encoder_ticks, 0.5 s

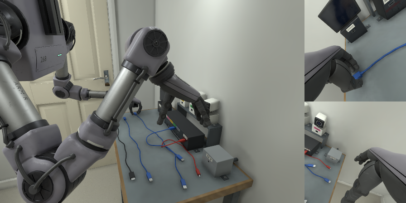R joints 25 23 123 -156 108 -167, 489 -225 296, 0 0 -100, 100 0 0, 96, tips 15 -12 123, 26 105 124, 5 106 125, -16 106 122, -40 102 103. L joints -22 21 110 -7 -58 37, 362 419 19, -2 9 -100, -92 -40 -2, 27, tips 15 -26 124, 22 -67 126, 5 -68 125, -11 -40 66, -27 -37 60. Torso joints 726. Base. Camera 362 -621 514, 11 92 -37, 99 -11 0
2332,2309,3448,269,3282,147,96,15,-12,123,26,105,124,5,106,125,-16,106,122,-40,102,103,1802,2287,3300,1973,1389,2471,27,15,-26,124,22,-67,126,5,-68,125,-11,-40,66,-27,-37,60,726,0,0,2048

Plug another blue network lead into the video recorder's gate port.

2332,2309,3448,269,3282,147,96,15,-12,123,26,105,124,5,106,125,-16,106,122,-40,102,103,1802,2285,3294,1970,1397,2472,9,15,-33,124,21,-56,126,5,-58,125,-11,-40,66,-27,-37,60,726,0,0,2048
